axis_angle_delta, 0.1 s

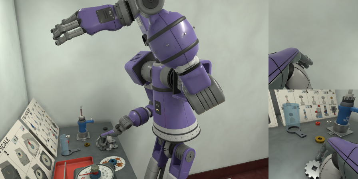R 289 -230 -1, 42 25 -87, 52 -85 0, 32, tips 16 14 108, 16 79 109, 6 44 74, -10 40 66. L 507 246 676, 32 -86 -40, -93 -36 3, 96, tips 15 12 123, 21 -106 124, 4 -106 125, -13 -107 122. Base. Camera 638 832 648, -46 -85 -24, -88 48 -1

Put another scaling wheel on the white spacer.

right position: 0.0 -0.1 -0.2; rotation: -0.18 0.93 -0.31 0.2; gripper: 3.3; thumb: 0.0 0.0 0.0; index: 0.0 0.0 0.0; middle: 0.0 0.0 0.0; ring: 0.0 0.0 0.0
left position: 0.0 0.0 0.1; rotation: -0.13 -0.98 -0.14 0.1
base: 0.0 0.0 0.0
